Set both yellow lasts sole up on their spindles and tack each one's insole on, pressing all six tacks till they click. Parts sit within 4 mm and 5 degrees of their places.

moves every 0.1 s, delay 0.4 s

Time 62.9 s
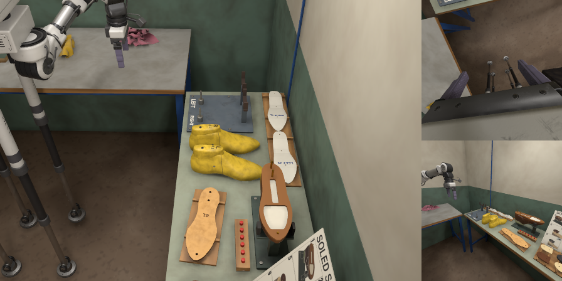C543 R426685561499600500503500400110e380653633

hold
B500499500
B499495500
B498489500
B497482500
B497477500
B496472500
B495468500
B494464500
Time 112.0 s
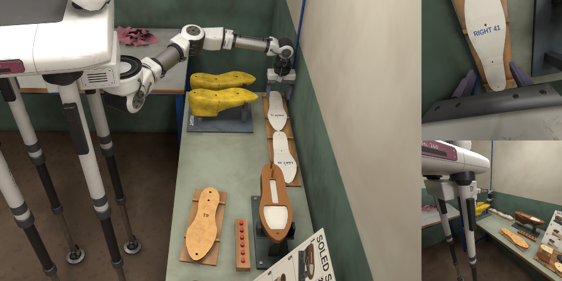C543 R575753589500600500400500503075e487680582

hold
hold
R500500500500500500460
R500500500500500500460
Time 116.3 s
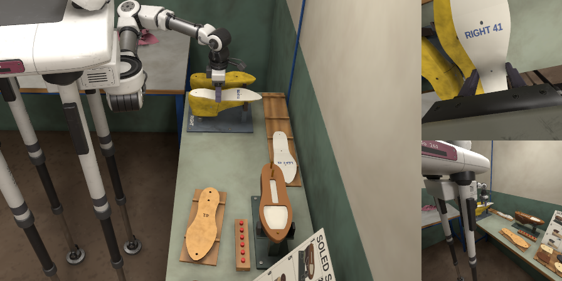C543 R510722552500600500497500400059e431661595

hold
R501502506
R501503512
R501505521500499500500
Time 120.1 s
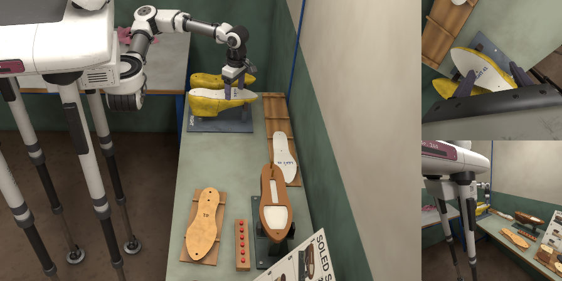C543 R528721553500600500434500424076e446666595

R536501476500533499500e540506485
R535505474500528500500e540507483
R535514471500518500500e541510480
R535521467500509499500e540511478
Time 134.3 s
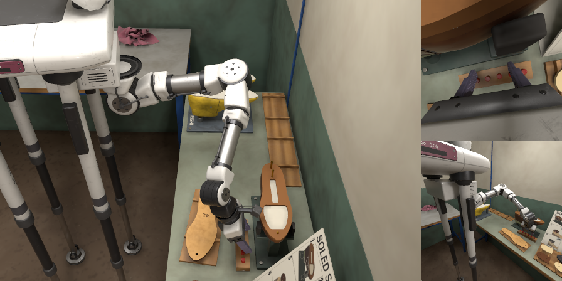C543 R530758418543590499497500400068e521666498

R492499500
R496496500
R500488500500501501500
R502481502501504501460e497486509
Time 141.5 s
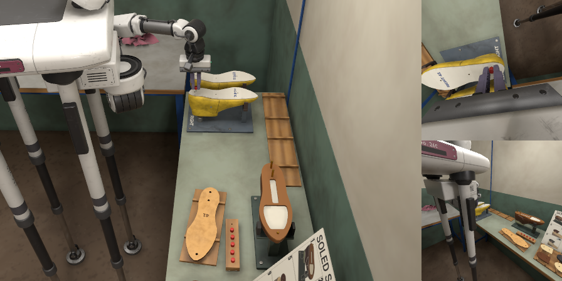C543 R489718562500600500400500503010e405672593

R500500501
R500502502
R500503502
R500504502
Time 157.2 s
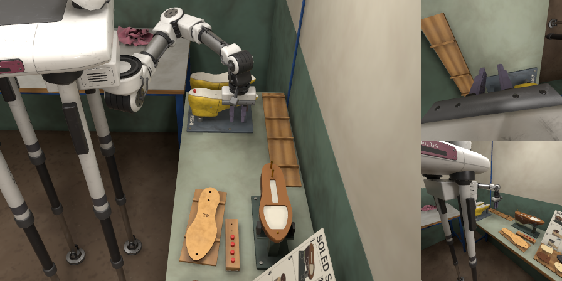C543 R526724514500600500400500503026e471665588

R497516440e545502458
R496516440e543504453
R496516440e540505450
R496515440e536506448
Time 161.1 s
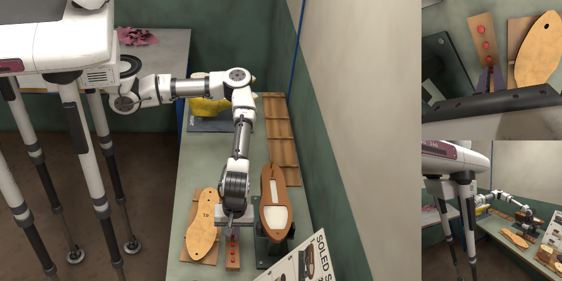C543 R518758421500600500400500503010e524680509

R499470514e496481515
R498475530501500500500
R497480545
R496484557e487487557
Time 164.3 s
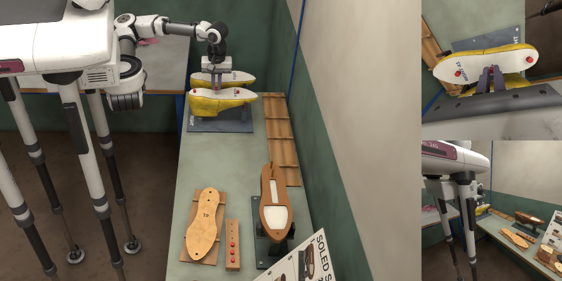C543 R509723565500600500400500503009e425675597

R500502501
R500504501
R500505501
R500505500
R500505500
R500505500
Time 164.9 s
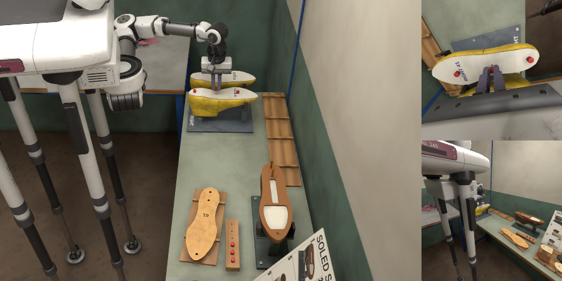C543 R509723566500600500400500503009e425675598

R500505500
R500505500
R500505500
R500505500
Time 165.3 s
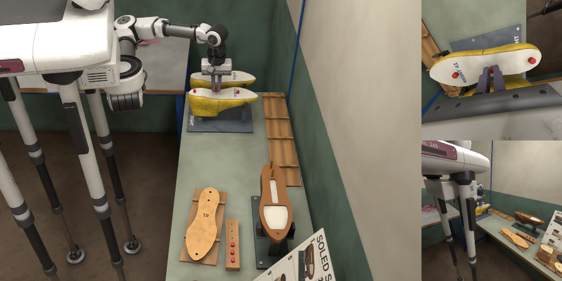C543 R509725566500600500400500503009e425676598

R500505500
hold
hold
hold
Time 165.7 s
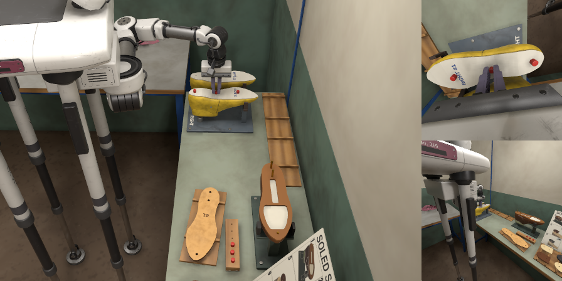C543 R509727566500600500400500503009e425678598

R500500500
hold
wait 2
R500500500500500500517
hold
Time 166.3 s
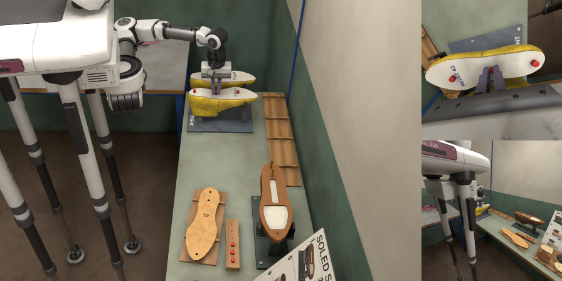C543 R509728566500600500400500503009e425678598

hold
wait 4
R500498500
R500494499
R501487492
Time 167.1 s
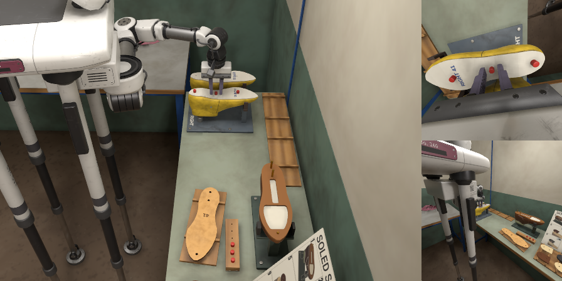C543 R509728566500600500400500503026e425678598

R502480483
R503480466e519484499
R504487451e528483499
R505494440e538484498
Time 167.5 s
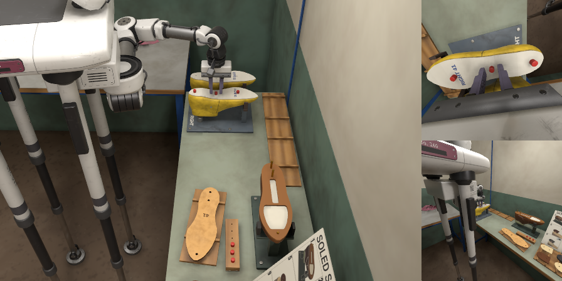C543 R509727565500600500400500503026e425678598

R505498436e544485496
R505503435e550486493
R505506435e555487489
R505510435e559487484
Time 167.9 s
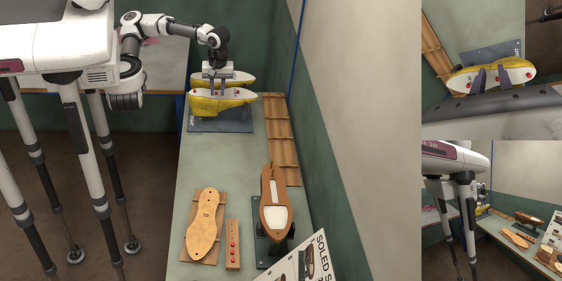C543 R510720550500600500400500503026e432672597

R505514436e562491479
R506516436e563493475
R506516436e564494467
R506516436e563495461
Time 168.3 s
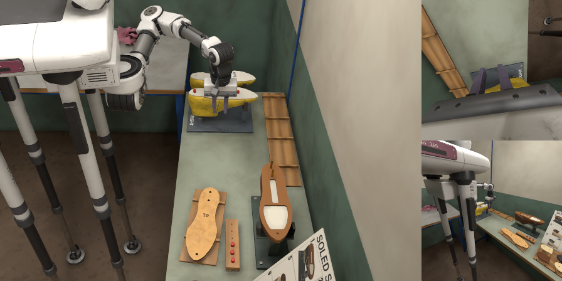C543 R512721523500600501400500503026e452666594

R505516437e560498456
R505516437e556500451
R505516436e552502446
R505515436e547504443
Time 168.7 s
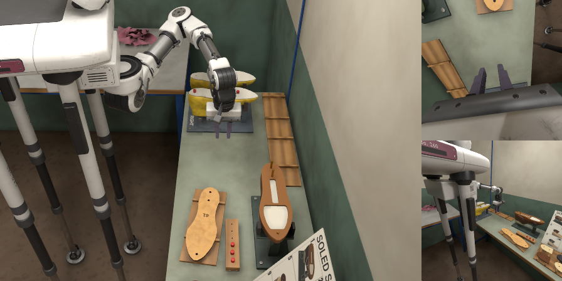C543 R513728497500600501400500503026e479662583

R505515436499500499500e541507441
R505516438e535509441
R505516439e529511441
R505515439e524512440
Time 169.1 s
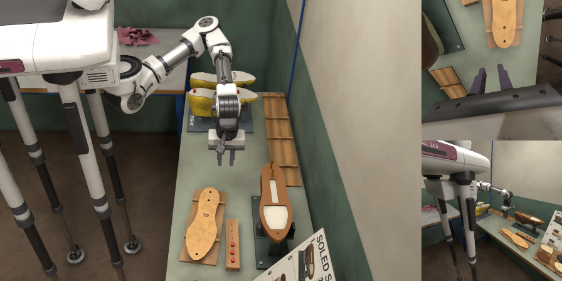C543 R515734471499600501400499503026e502661562

R506515438e519513439
R506515438e514513439
R505515441e509514441
R504512453
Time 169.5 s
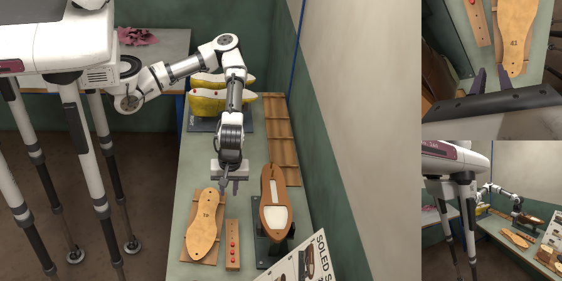C543 R516741445500600501400500503026e517665537

R503508468
R503503484
R501501495
hold
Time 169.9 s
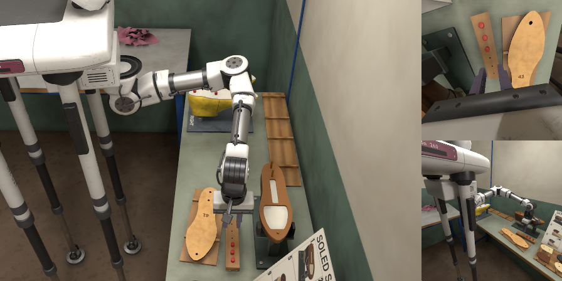C543 R518747420500600501400500503026e523670511

hold
R501504500
R501508500
R500514500
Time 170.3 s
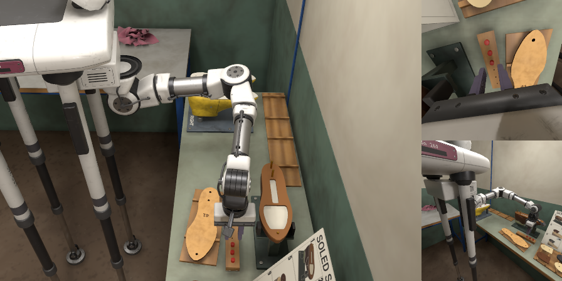C543 R518749414500600500400500503026e523673502

R500517500e501506499
R500517500
R500515500
R500511500
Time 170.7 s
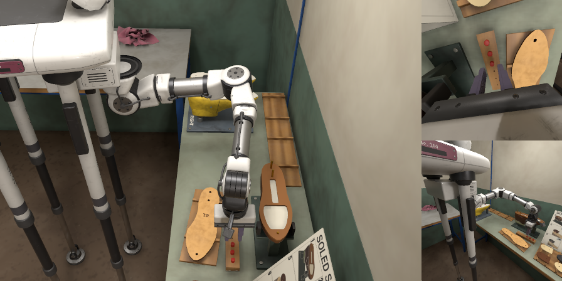C543 R518751414500600500400500503026e523674503

R501507500
hold
hold
R500500500499500500474
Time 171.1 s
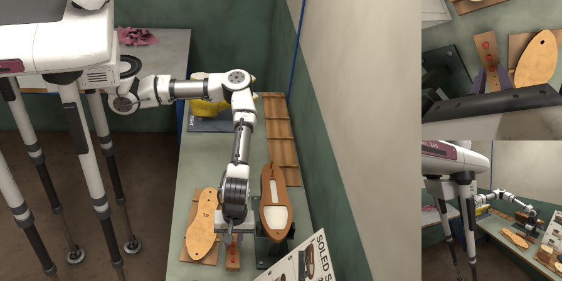C543 R518758414500600500400500503026e524677502

hold
hold
hold
hold
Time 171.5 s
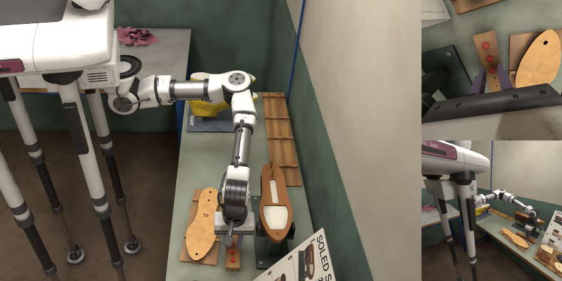C543 R518759414500600500400500503026e524678502

hold
hold
hold
R500495500
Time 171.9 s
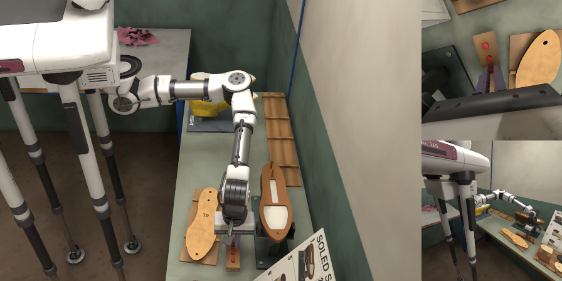C543 R518759414500600499400500503010e524678502

R500489500
R500479500e498486500
R499472502501500500500
R498469508
R497471517
R494477534e497485535
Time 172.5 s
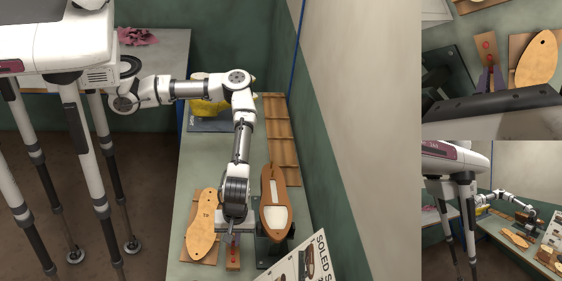C543 R518756414500600499400500503010e524677502

R492482549e494484548
R490486559e489484558
R489488563e484487562
R489488564e479489564
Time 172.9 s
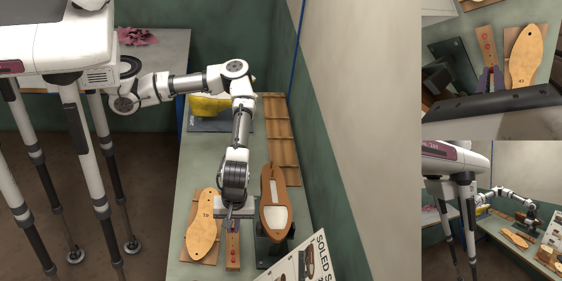C543 R518744419500600500400500503010e523671506

R489488565e474491563
R489488565e468492564
R490488565e461494564
R492488565e454496562
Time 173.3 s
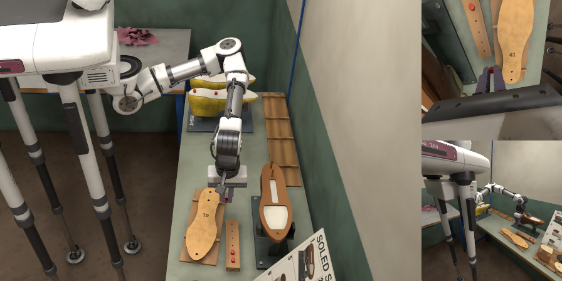C543 R514738443501600500400501503010e519664529

R494488566501500501500e449501559
R497487566e444504555
R499487566e439506551
R500488566e436507543
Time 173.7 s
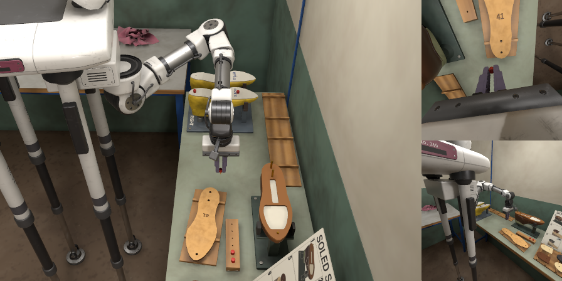C543 R510732470501600499400501503010e507661556

R499488566e434510537
R496489565e432511531
R491489565e430511524
R485488565e427513519
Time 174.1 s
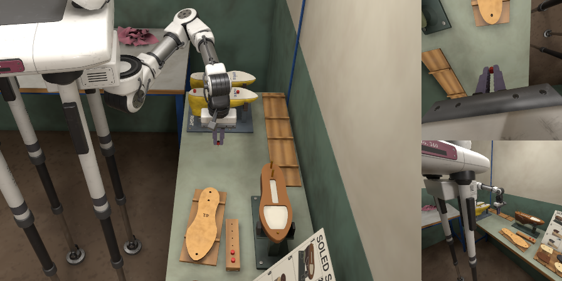C543 R509727496500600500400500503010e484662580

R480488563e428514512
R477489561e431514505
R476490560501500501500e435513500
R479492561e440508495
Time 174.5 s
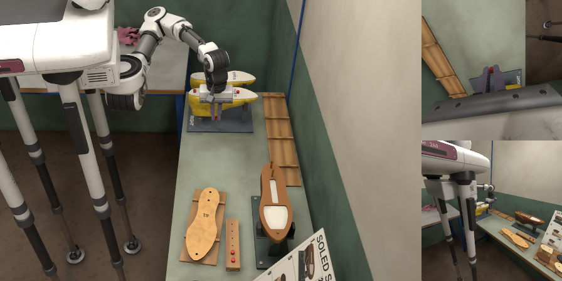C543 R507722523500600500400500503010e456667594

R483495561e446496490
R487498561e457497489
R489500561e468504491
R490501560e473500491
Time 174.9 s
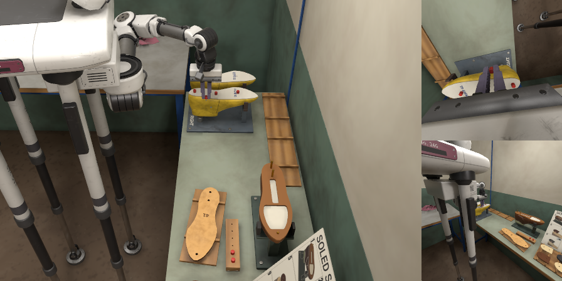C543 R498718548500600500400500503010e426673597

R490501558e477490490
R491503549e485493493
R494505538e492501497
R497507524
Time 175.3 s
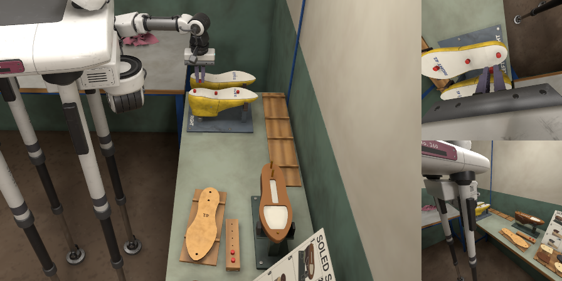C543 R493717573500600500400500503010e408674594

R498506513
hold
hold
hold
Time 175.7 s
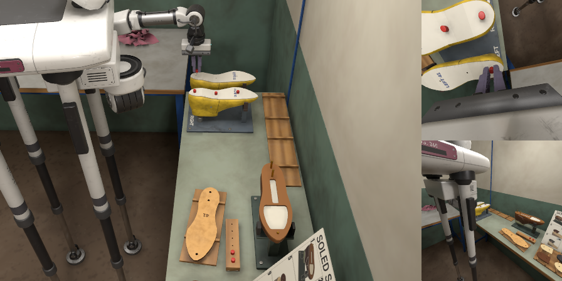C543 R490719592500600500400500503010e401672591

R500501501
R500502501
R499503502
R499503503
R499504503
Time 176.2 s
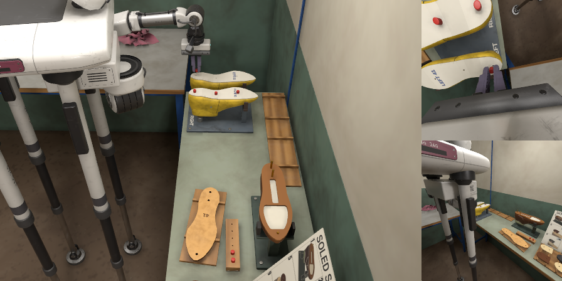C543 R490720594500600500400500503010e400673591

R499505501
R499505500
R500505500
R500505500
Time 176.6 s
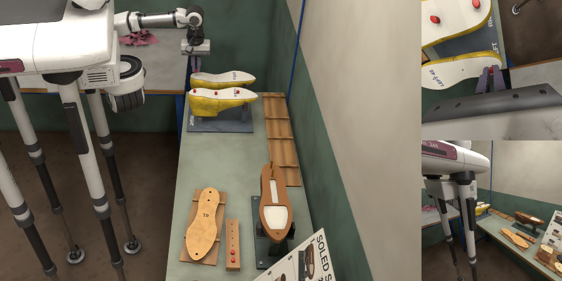C543 R489721595500600500400500503010e400674591

R500506500
R500505500
R500505500
R500505500
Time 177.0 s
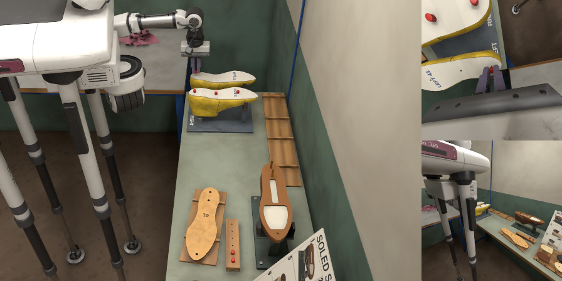C543 R489723595500600500400500503010e400675591

R500505500
hold
R500503500
hold
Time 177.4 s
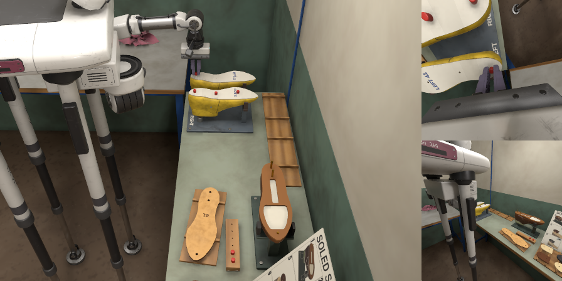C543 R489725595500600500400500503010e400676591

hold
R500500500
hold
hold
hold
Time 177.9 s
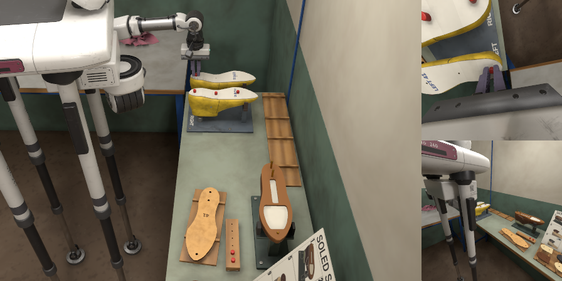C543 R489726595500600500400500503010e399677591

R500500500500500500516
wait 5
R500499500
R501496499
R501492495
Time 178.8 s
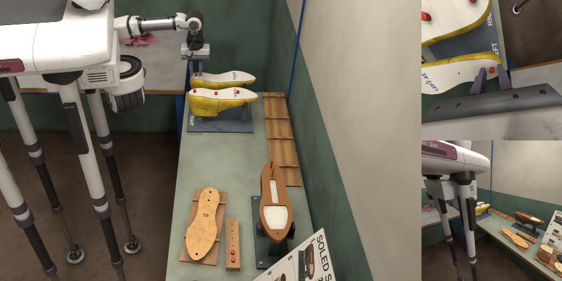C543 R489726595500600500400500503026e399677591

R503487485
R505485471
R508489456e510488502
R510495445e514488504
R511498438e521486505
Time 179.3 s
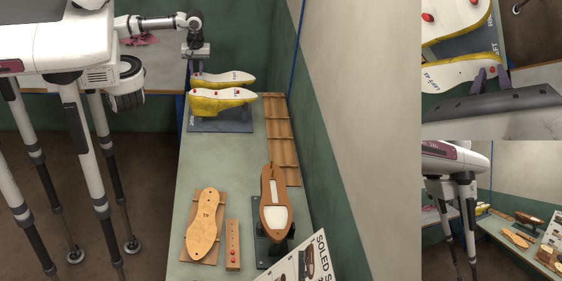C543 R489724594500600500400500503026e400676591

R512500435e528487507
R514501434e537487508
R517503436e546485508
R522506439e557484506
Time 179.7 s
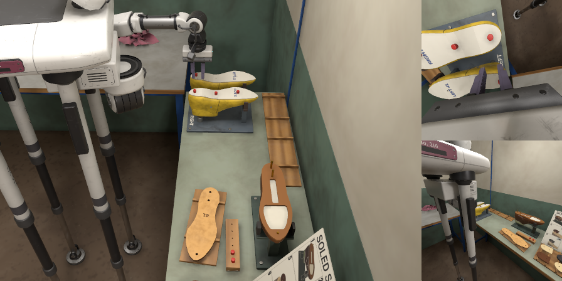C543 R492720578500600501400500503026e404672592

R525509441e565486503
R526512441e569488499
R524512441e571489493
R520512440e570490488
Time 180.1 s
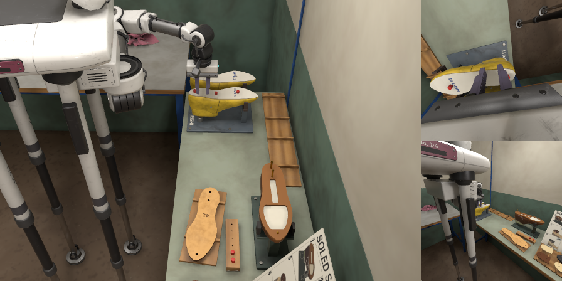C543 R497720552500600501400500503026e418666595

R515512439499500499500e568491481
R509512439e568505479
R504511439e568513476
R500512438e566508468
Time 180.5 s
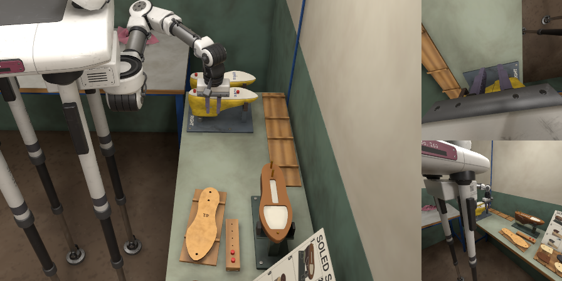C543 R506724527499600501400499503026e446660594

R498513437e562499460
R498513437e559497452
R499512437e555499447
R502513438e550502443
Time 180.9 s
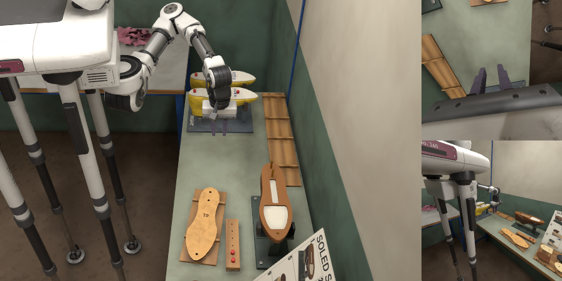C543 R510729502500600500400500503026e475660584

R505513437e544505441
R507513437e538506439
R509512437e533510438
R510512437e527512439
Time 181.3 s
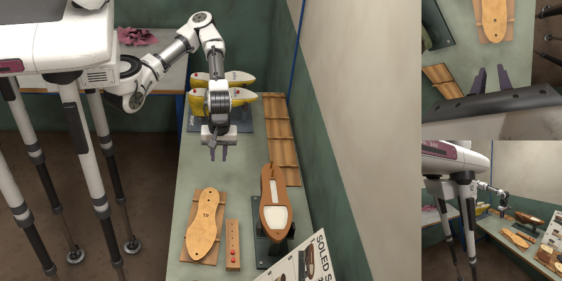C543 R509734477500600501400500503026e500660565

R511512438e521513439
R511513439e515512440
R511512440e511513443
R510512441e507515444
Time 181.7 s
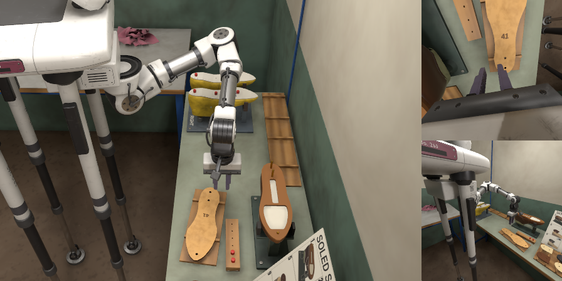C543 R511740451500600501400500503026e516662539

R509510447e503514451
R507508461e500511464
R505504477e499506479
R503501490
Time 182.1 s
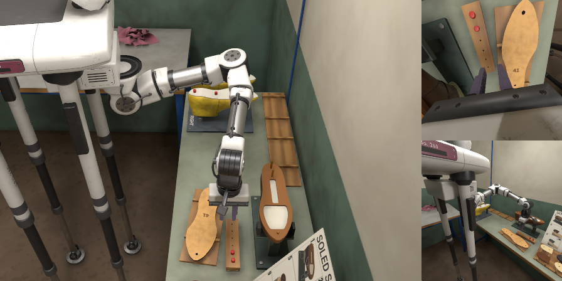C543 R515745425500600501400500503026e522668513

R501500497499500500500
hold
hold
R501504501
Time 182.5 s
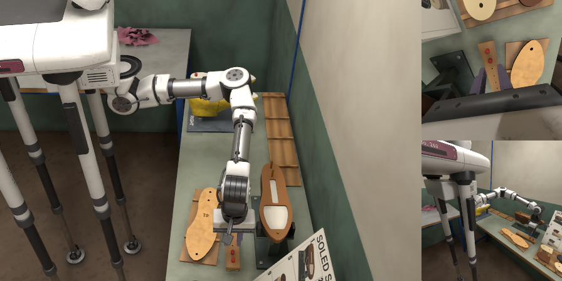C543 R518749409500600501400500503026e523672496

R501508500
R501513500
R501516500
R500517500
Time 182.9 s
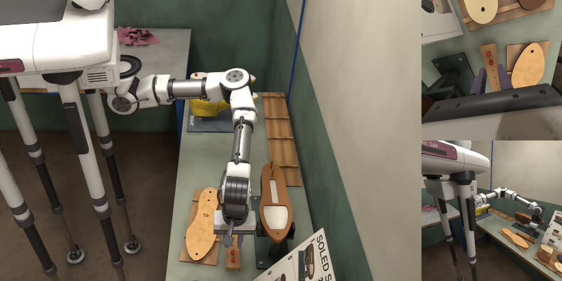C543 R518749408500600500400500503026e523673496

R500515500
R500510500
R500507500
Re500499500
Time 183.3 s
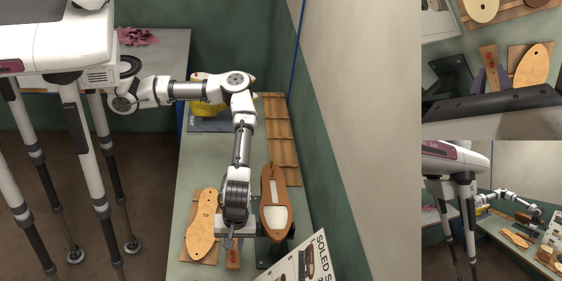C543 R518754408500600500400500503026e523676496

hold
hold
R500500500500500500475
R500500500
